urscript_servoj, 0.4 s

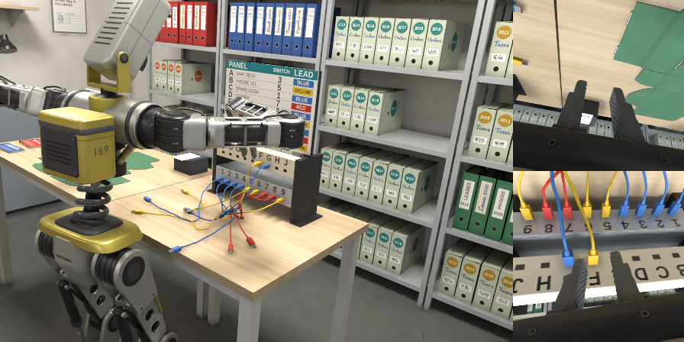R joints 92 53 -88 117 63 -76 63, 500 -183 236, 54 5 -84, -9 100 0, 29. L joints 72 100 -80 129 76 -54 23, 379 379 185, 49 -9 -87, 18 98 0, 29. Torso joints 441. Base. Camera -805 -940 647, 84 46 -30, 50 -86 7
servoj([1.5984, 0.9166, -1.5431, 2.0481, 1.1046, -1.3241, 1.1015]) # right
rq_move(188) # right
servoj([1.2534, 1.7526, -1.4001, 2.2533, 1.3236, -0.9353, 0.4091]) # left
rq_move(188) # left
set_torso([0.441])
set_base([0.000, 0.000, 0.0000])

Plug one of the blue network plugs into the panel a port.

servoj([1.5491, 1.1953, -1.5535, 2.2335, 1.3886, -1.0137, 0.3178]) # right
servoj([1.2501, 1.7509, -1.4043, 2.2523, 1.3169, -0.9303, 0.4125]) # left
set_torso([0.443])
